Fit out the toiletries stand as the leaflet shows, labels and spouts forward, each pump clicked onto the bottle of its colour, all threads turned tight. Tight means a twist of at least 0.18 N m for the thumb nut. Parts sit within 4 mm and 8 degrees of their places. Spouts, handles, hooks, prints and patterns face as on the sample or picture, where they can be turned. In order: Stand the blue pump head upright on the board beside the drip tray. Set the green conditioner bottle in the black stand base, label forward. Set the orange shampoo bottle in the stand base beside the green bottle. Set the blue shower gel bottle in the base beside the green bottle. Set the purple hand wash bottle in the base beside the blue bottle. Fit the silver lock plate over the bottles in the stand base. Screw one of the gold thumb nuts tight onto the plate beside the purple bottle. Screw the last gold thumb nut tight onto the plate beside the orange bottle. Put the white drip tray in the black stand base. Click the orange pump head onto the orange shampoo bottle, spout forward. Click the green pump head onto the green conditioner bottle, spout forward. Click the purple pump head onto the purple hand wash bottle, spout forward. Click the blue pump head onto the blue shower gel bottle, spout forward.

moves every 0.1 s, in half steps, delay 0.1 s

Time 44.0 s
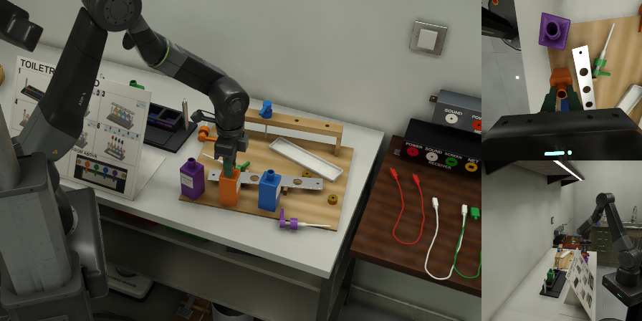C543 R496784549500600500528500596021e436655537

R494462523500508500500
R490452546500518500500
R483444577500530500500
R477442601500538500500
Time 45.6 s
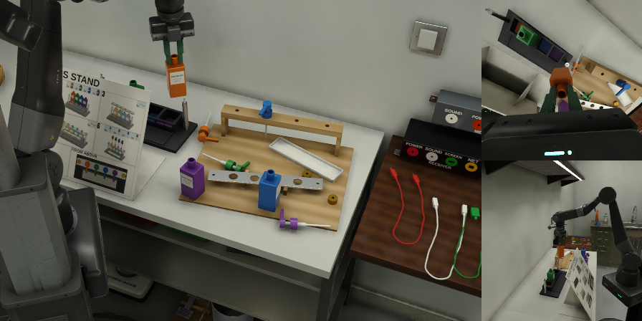C543 R452742619501600499599499517021e401646550

R390464566501546502500
R391468567501550502500
R393484563500558500500
R400506559500560500500
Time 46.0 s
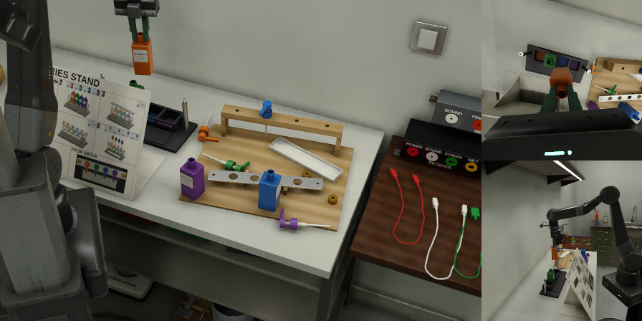C543 R428735634500600500598500481021e392647554

R412546553501540502500
R429582541503516501500
R456610525
R480618509
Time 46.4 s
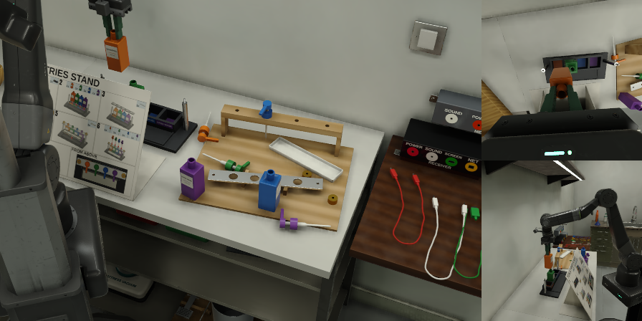C543 R411747645501600500591499458021e387652564

R496604501
R499582498
R501558497
R499538496
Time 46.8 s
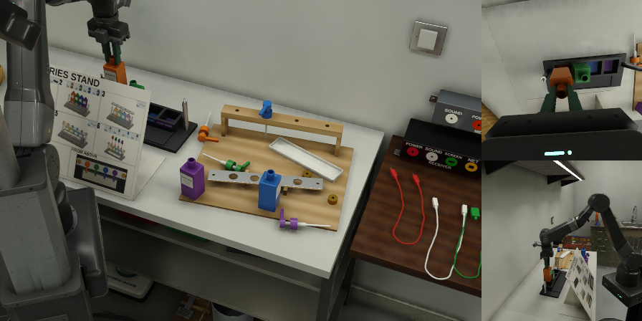C543 R409768646500600500591500458021e388658573

R499518496
R501506497
hold
R499500498
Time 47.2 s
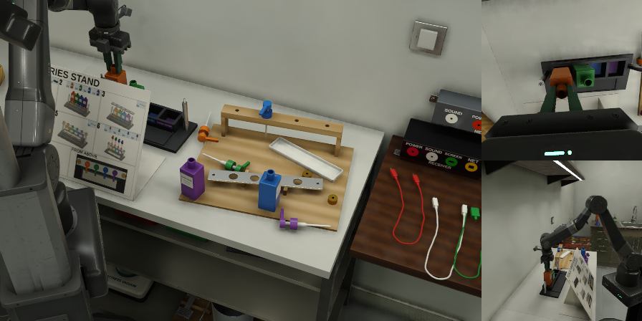C543 R410772645500600500591500458021e388659574

hold
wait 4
R499496496
hold
hold
